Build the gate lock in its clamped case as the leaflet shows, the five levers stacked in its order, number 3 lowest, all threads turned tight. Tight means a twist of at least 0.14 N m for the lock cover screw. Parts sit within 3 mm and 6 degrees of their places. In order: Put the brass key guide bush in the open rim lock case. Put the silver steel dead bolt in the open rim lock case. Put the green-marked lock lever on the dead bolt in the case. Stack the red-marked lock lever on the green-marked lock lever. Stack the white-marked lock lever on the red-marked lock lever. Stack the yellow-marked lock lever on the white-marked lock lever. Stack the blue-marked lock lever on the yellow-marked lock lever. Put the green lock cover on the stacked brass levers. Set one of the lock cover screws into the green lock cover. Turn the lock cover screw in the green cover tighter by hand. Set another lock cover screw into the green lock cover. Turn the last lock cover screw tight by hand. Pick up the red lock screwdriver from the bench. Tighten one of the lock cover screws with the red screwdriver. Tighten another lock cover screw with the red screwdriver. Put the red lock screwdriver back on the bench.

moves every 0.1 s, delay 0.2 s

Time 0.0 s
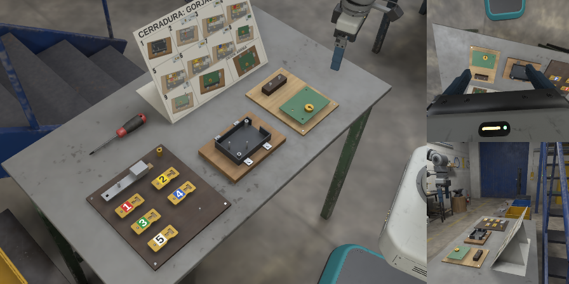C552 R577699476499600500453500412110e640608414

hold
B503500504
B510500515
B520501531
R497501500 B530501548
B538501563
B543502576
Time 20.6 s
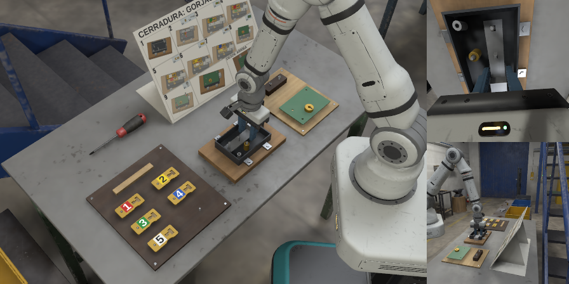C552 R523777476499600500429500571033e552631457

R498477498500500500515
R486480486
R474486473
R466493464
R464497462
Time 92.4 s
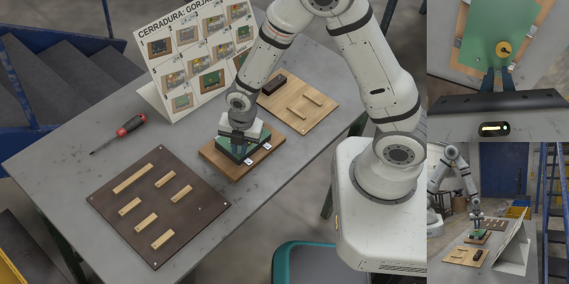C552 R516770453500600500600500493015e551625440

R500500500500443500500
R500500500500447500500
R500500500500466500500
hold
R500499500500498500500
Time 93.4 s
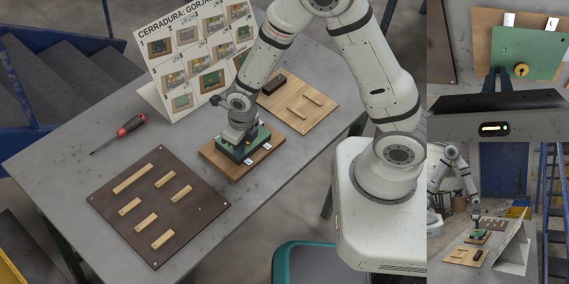C552 R516770453500600500557500582008e551625440

hold
R500500500500523500500
R500500500500546500500
R500500500500556500500
R500500500501557500500
R500500500501557500500
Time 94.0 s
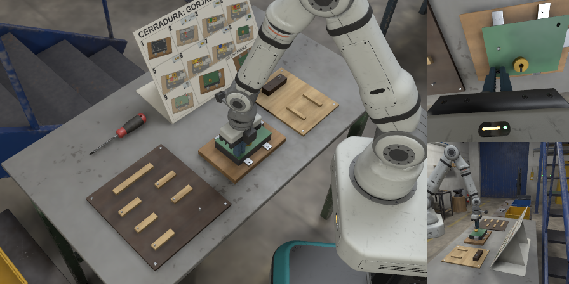C552 R516770453500600500586500551008e551625440

R499500500500557500500
R499500500500557501500
R499500500500557501500
R499500500500557500500
R499500500500557500500
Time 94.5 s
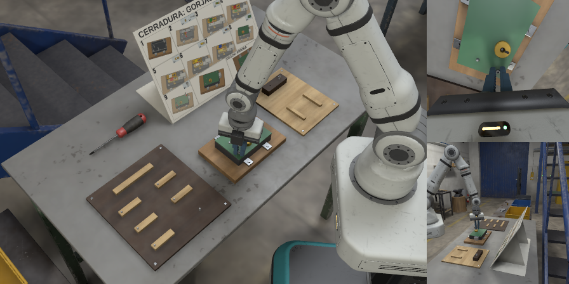C552 R516770453500600500588500452008e551625440

R499500500500557500500
R499500500500557500500
R499500500500557500500
R499500500501557500500
R499500501501558501500
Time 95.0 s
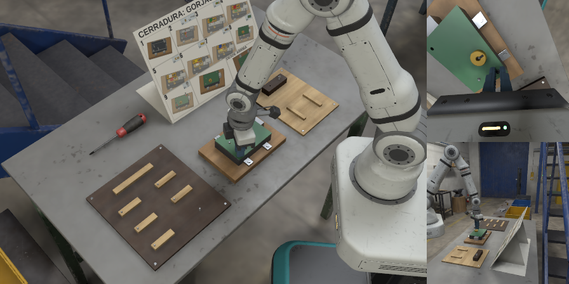C552 R516770453500600500504500400008e551625440

R499500501501557501500
R499500501500557501500
R499500501500557500500
R499500501500557500500
R499500501500557500500
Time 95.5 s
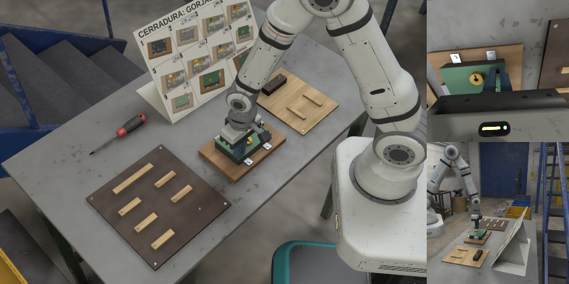C552 R516770453500600500416500446008e551625440

R499500501501557501500
R499500501501557501500
R499500500501557500500
R499500500500557500500
R499500500500557501500
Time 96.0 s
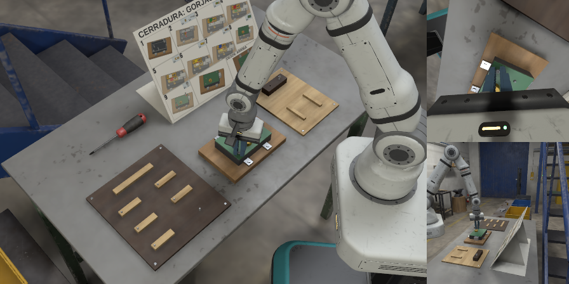C552 R516770453500600500411500545008e551625440

R499500500500557501500
R499500500500557500500
R499500500500554500510
R499500500501535500507
hold
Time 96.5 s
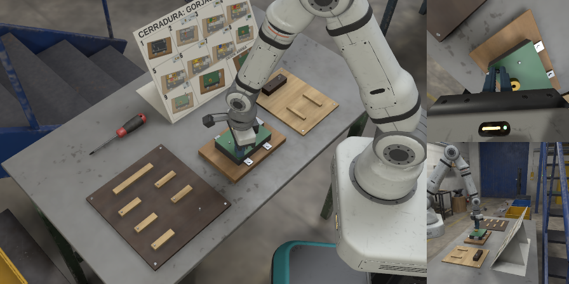C552 R516770453500600500492500600008e551625440

hold
R501500501500496501500
R501500501500477500500
R500500500500456500500
R500500499500445500500
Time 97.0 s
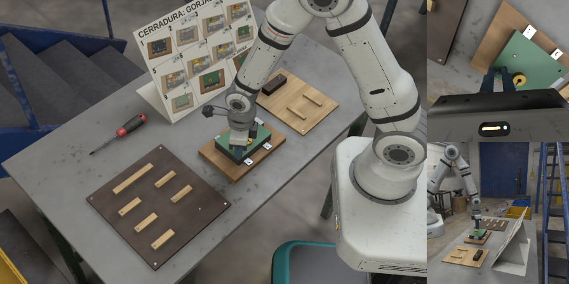C552 R516770454500600500508500600015e551625440

R500500500499443500500
R500500500499443500500
R500500500500443500500
R501500500500443500500
R500500500500443500500
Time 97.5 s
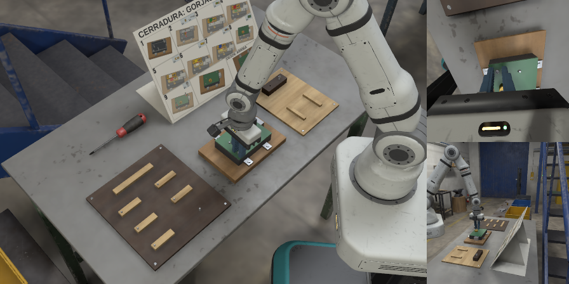C552 R516770454500600500421500561015e551626440

R500500500500443500500
R500500500500443500500
R500499500500443500500
R500499500500444500500
R500500500500444500500
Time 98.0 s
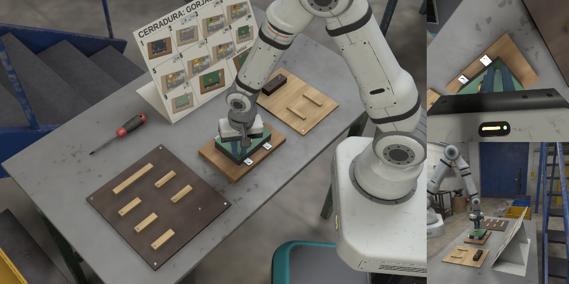C552 R516770453500600500407500463015e551625440

R500500500500443499500
R500500500500443499500
R500500500500443500500
R501500500500443500500
R501500500500443500500
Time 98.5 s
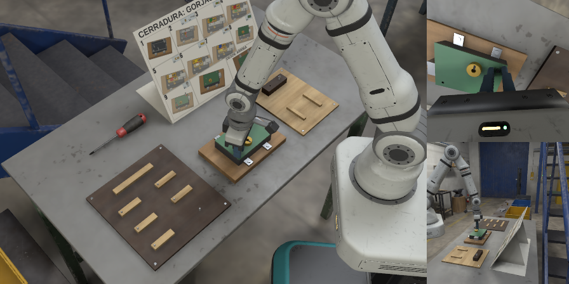C552 R516770453500600500484500401015e550626440

R500500500500443500500
R500500500500443500500
R500500500500443500500
R500500500500443500500
R500499500500443500500
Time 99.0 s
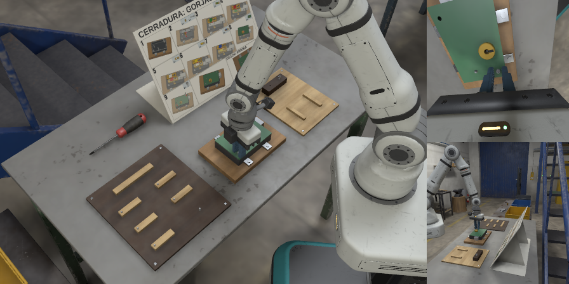C552 R516770453500600500577500436015e551626440

R500500500500443500500
R500500500500443500500
R500500500500443500500
R500499500500443500500
R500499500500447500500
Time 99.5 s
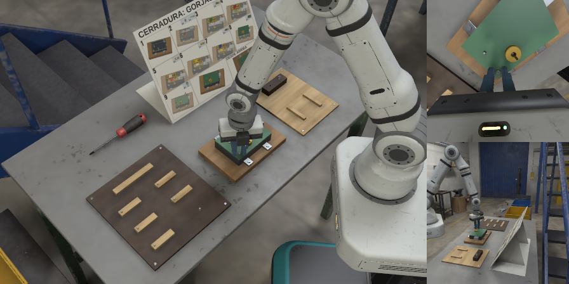C552 R516770453500600500594500534015e551626440

R500500500500467500500
R500500500500487500500
hold
R501500500500500500485
hold
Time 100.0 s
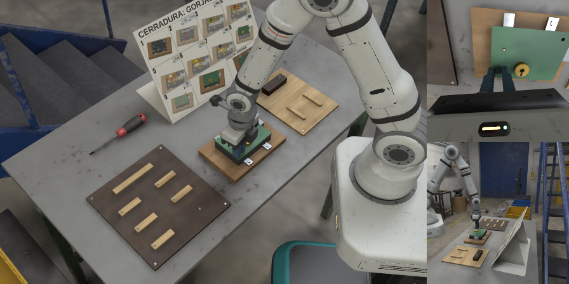C552 R516770453500600500557500582015e551625440

R500500500
hold
hold
hold
hold
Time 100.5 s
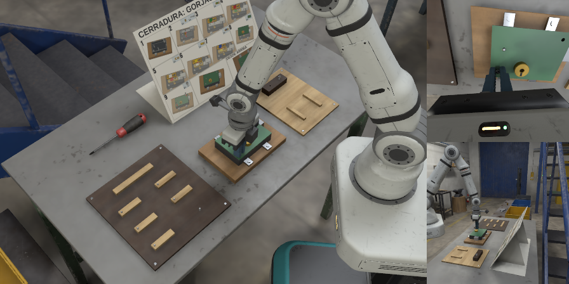C552 R516770453500600500557500582008e551625440

hold
R500500500500523500500
R500500500500546500500
R500500500500556500500
R500500500500557500500
R500500500500557500500
R499500500500557500500
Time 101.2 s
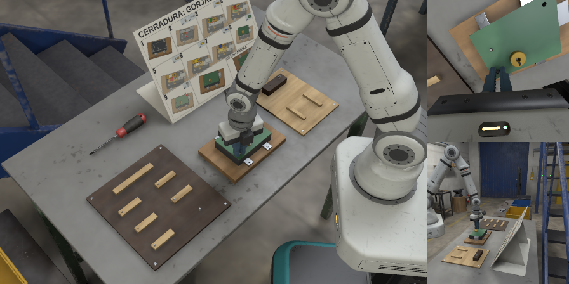C552 R516770453500600500597500523008e551626440

R499500500500557500500
R499500500501557500500
R499500500501557500500
R499500500500557500500
R499500500500558501500
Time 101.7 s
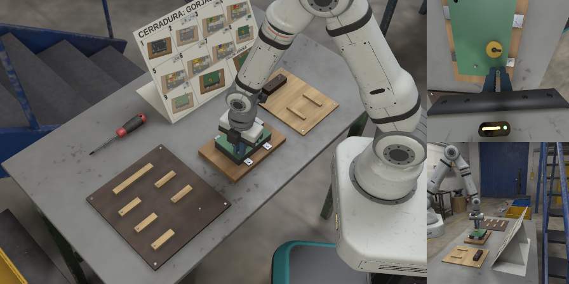C552 R516770453500600501569500428008e550626440

R499500500500557501500
R499500500500557500500
R499500500500557500500
R499500500500557500500
R499500501500557501500
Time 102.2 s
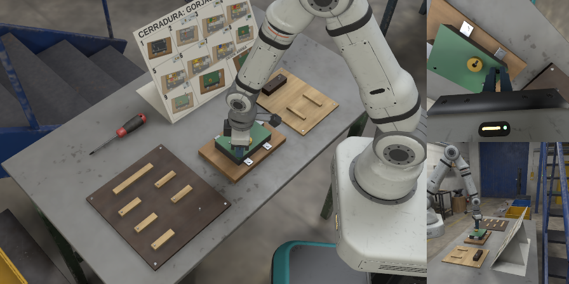C552 R516770453500600500473500404008e550626440

R499500501501557500500
R499500501501557500500
R499500501500557500500
R499500501500558501500
R499500501501558500500
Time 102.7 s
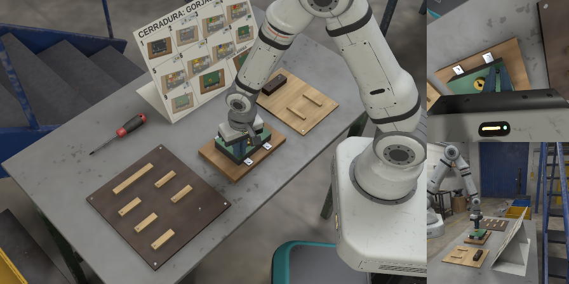C552 R516770453500600500404500474008e550626440

R499500501501557500500
R499500501500557501500
R499500501500558501500
R500500501501557500500
R500500501501557500500
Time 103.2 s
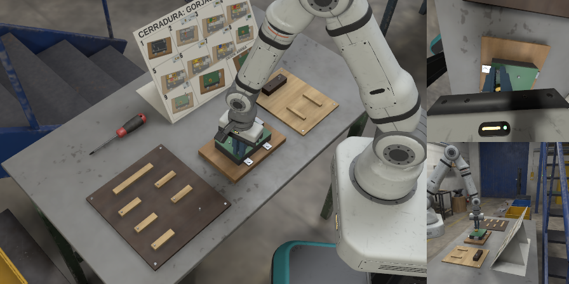C552 R516770453500600500429500570008e551626440

R500500501500557500500
R500500501500553500510
R500500501500534500507
hold
R500500500501502500500
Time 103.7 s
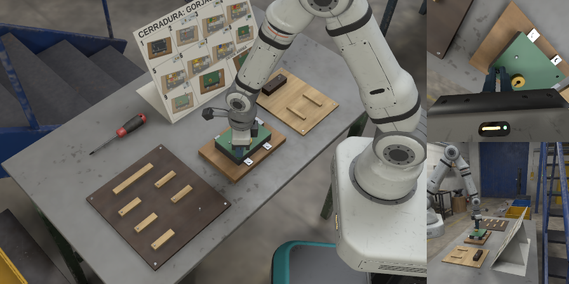C552 R516770453500600500511500599014e551626440

R500500499501497500500
R500500499500477500500
R500500500500456500500
R501500501500445500500
R501500500500443500500
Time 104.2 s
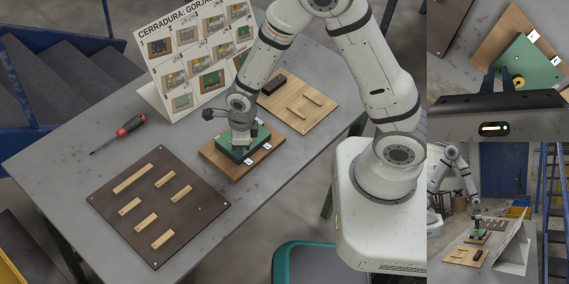C552 R516770453500600500481500598015e551625440

R500500500500443499500
R500500500500443499500
R500500500500443500500
R500500500499443500500
R500500500499443500500
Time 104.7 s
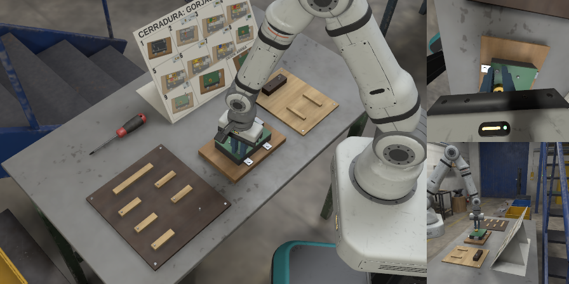C552 R516770453500600501406500534015e551625440

R500500500500443500500
R500500500500443500500
R500500500500443500500
R500500500500443500500
R500500500500443500500
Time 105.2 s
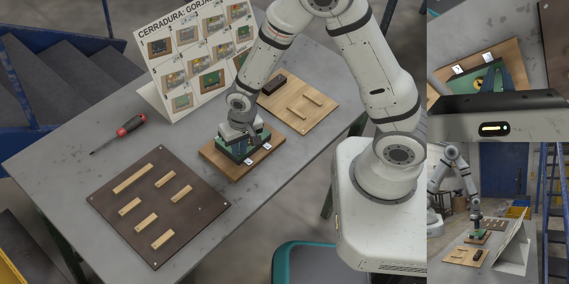C552 R516770453500600500423500436015e551625440

R500500500500443499500
R500500500500443500500
R501500500500443500500
R501500500500443500500
R500501500500443500500
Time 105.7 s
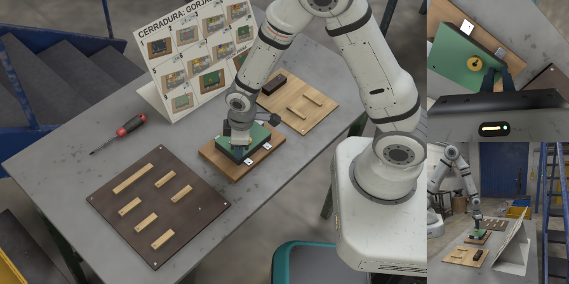C552 R516770454500600500516500401015e551625440

R499500500500443500500
R500500500500443500500
R500500500500443500500
R500500500500443500500
R500500500500447500500
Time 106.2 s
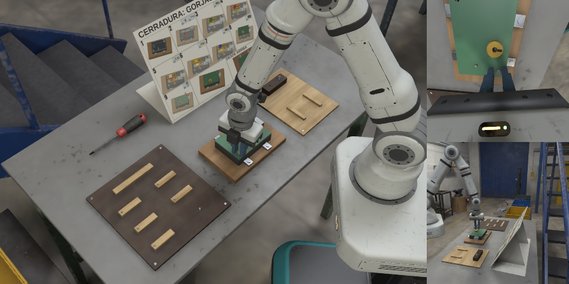C552 R516770454500600500593500463015e551626440

R500500499500466500500
R500500500500487500500
hold
R500500500500500500485
hold
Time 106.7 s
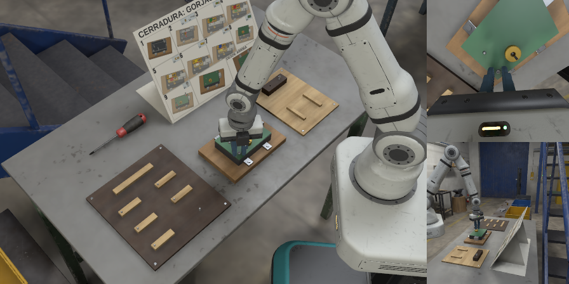C552 R516770453500600500599500514015e551626440

hold
R500500500
hold
hold
R499500500500522500500
R499500500500543500500
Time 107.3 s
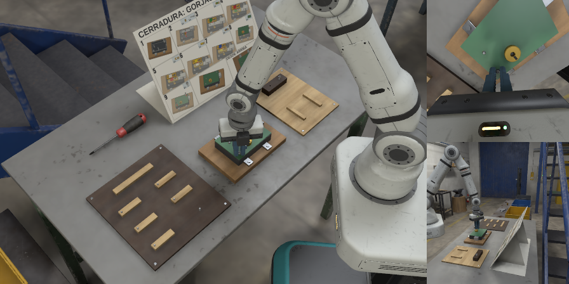C552 R516770453500600500599500514008e551626440

R499500500500552500500
R499500500500553500500
R499500500500554500500
R499500501501554500500
R499500501501554500500
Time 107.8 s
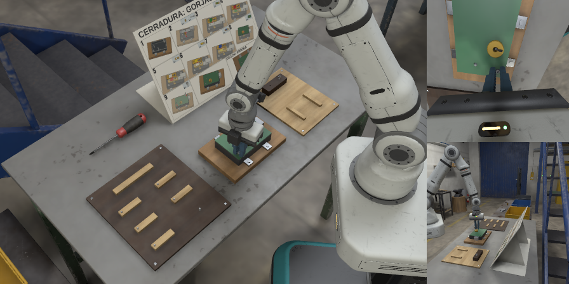C552 R516770453500600500575500434008e550626440

R499500501500554500500
R499500501500554501500
R500500501500554501500
R500500500500554500500
R500500500500554500500
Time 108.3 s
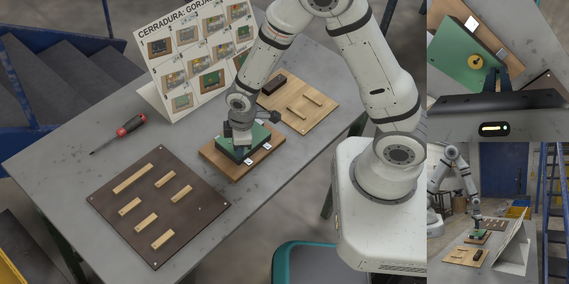C552 R516770453500600500488500401008e551626440

R500500500501553500500
R500500500500553500500
R499500500500553500500
R499500500500553500500
R499500500500553500500
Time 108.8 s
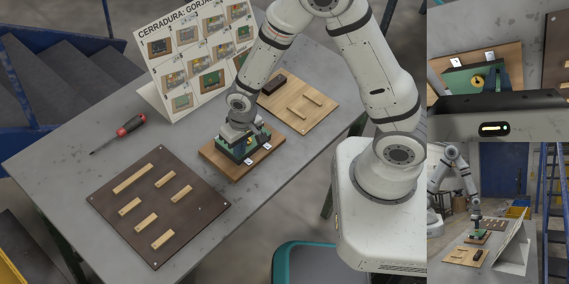C552 R516770453500600500411500453008e551626440

R499500500500554500500
R499500500500554500500
R499500500500550501500
R499500501501532501500
hold
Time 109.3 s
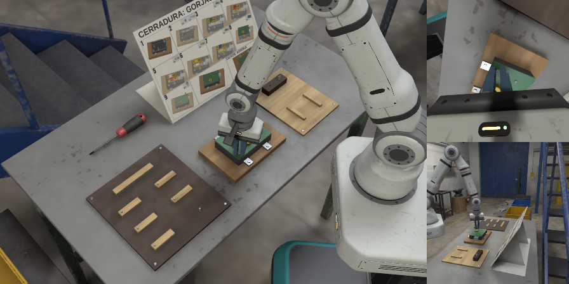C552 R516770453500600500411500545008e551626440

R499500500500502500500
hold
hold
R499500500500499500510
R499500500500499500507
hold
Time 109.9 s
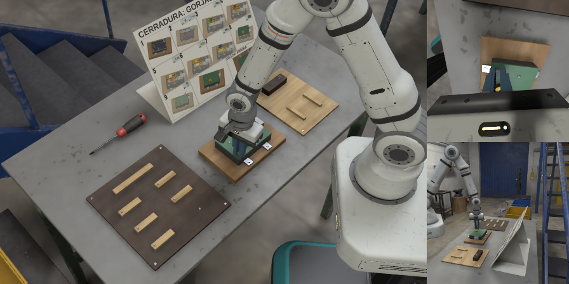C552 R516770453500600500416500555008e550626440

hold
hold
hold
R501494500
R502488502500497500505
R506486512500484500500
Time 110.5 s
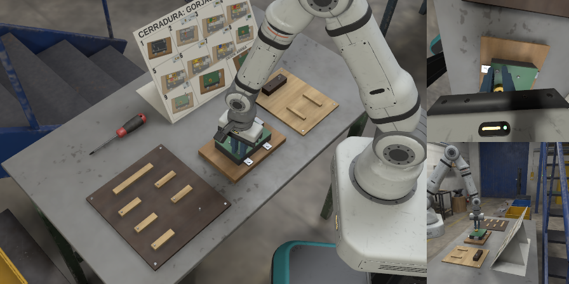C552 R516769453500600500416500554015e551625440

R511488524500468500500
R515492535500456500500
R517495539500449500500
R518498541500446500500
R518500541500445500500
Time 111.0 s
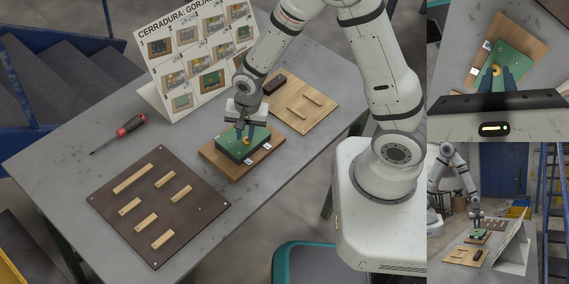C552 R522764467500600500400500498020e559622445

R518500541500445500500
R518500541500445499500
R518500541501445499500
R518500541501445500500
R518500541500445500500
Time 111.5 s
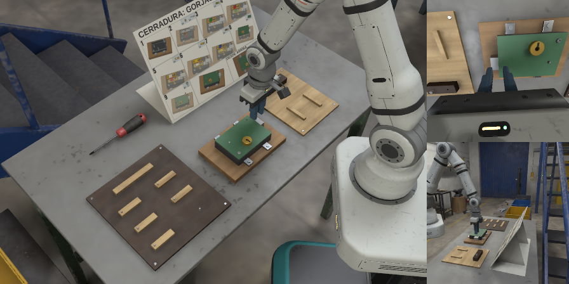C552 R531764488500600500448500415020e565624457

R518500541500446500500
R517500541501445500500
R518500541501445500500
R518501541501445500500
R518501541500446500500
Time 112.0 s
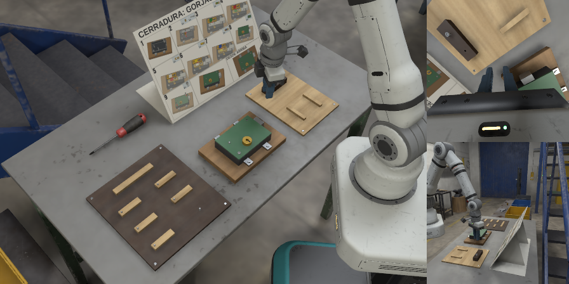C552 R541764510499600500543500410020e570627468

R518503541500446500500
R517504539501448500500
R514505532501457500500
R510504523501469500500
R505503512501483500500
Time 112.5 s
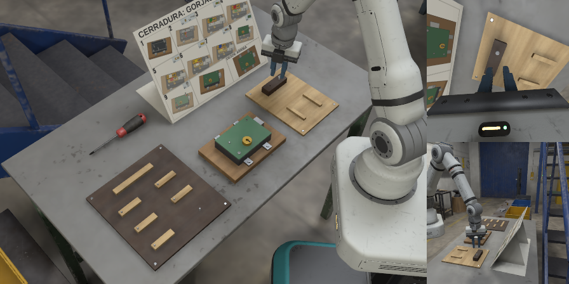C552 R550766530499600500598500479020e575633479

R502501504
hold
hold
R500507500
R500514501
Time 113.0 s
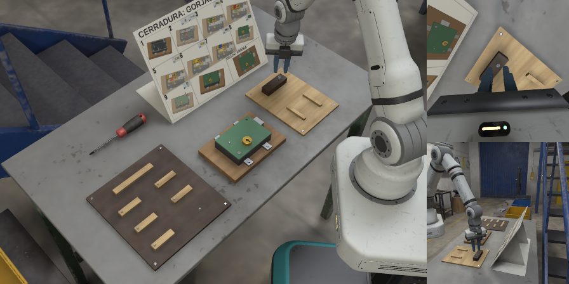C552 R551767533499600500600501494020e576634481

R500515501
R500511501
R501507499
R500504500
R500502500
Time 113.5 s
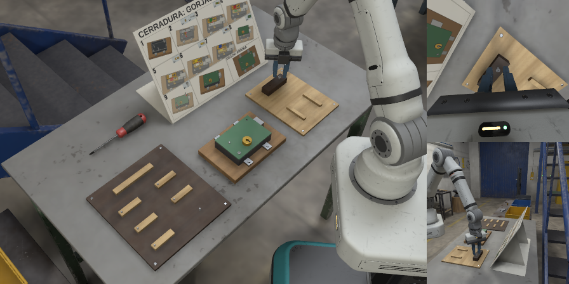C552 R551773534500600500600501494020e574638484

hold
hold
R500500500500500500480
hold
hold
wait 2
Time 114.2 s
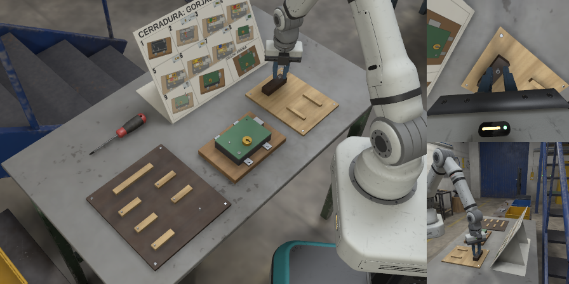C552 R551773534499600501600501494014e574638485

hold
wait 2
R500498500
R500495500
R500491500
R499487498
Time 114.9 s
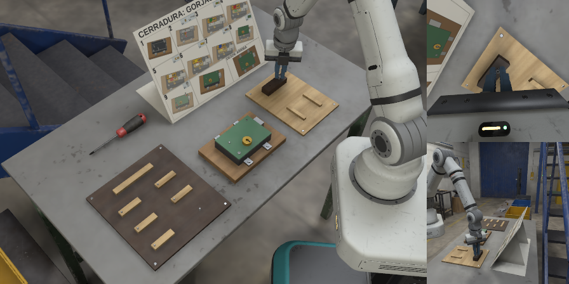C552 R551772534500600500600501494007e574637484

R494480490500496500500
R488475479499491499500
R481477466499486499500
R476485457500482500500
R473493454500481500500
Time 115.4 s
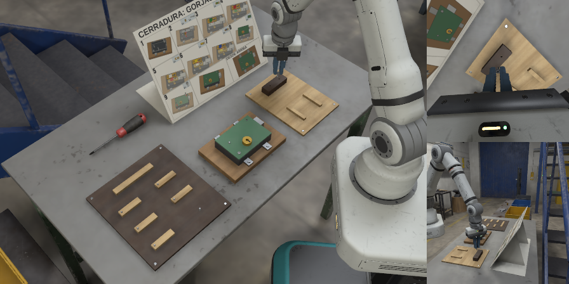C552 R546762525500600500600500506007e574630475

R473498453499481500500
R473501453499480500500
R473502453499480501500
R473505453500481501500
R474507455500482500500
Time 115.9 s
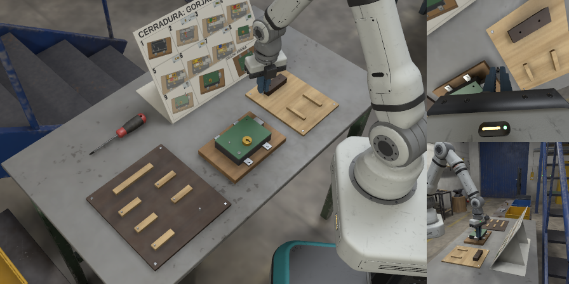C552 R532761501500600500591500540007e567625461

R479508464499485500500
R485508474499489501500
R492505486499494501500
hold
hold
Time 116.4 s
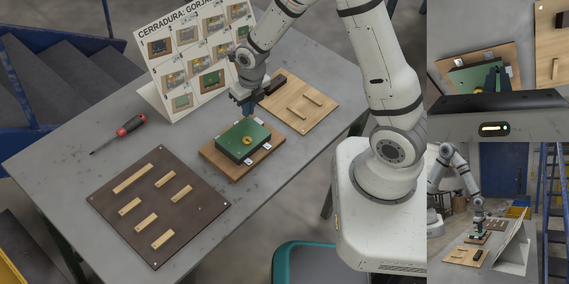C552 R523765484500600500579500561007e560625455

hold
hold
R501502501501500501500
R501505502502500503500
R500505502
